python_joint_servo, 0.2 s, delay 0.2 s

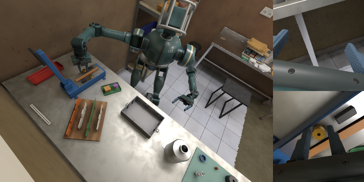R joints 115 77 -100 87 -85 104 150, 422 -498 888, 1 0 -100, -64 77 0, 33. L joints -32 30 22 120 -64 43 -104, 382 277 744, 76 -65 -7, -61 -67 -42, 110. Torso joints 208. Base. Camera 975 -131 1585, -59 3 -81, -21 96 19
right.servo_j([2.005, 1.345, -1.741, 1.511, -1.489, 1.822, 2.611])
right.gripper.move(0.033)
left.servo_j([-0.564, 0.532, 0.386, 2.099, -1.116, 0.750, -1.815])
left.gripper.move(0.110)
torso.move(0.208)
base.move(0.000, 0.000, 0.000)

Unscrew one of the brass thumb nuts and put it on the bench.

right.servo_j([2.022, 1.346, -1.760, 1.510, -1.484, 1.818, 2.302])
right.gripper.move(0.000)
left.servo_j([-0.564, 0.531, 0.385, 2.099, -1.116, 0.751, -1.816])
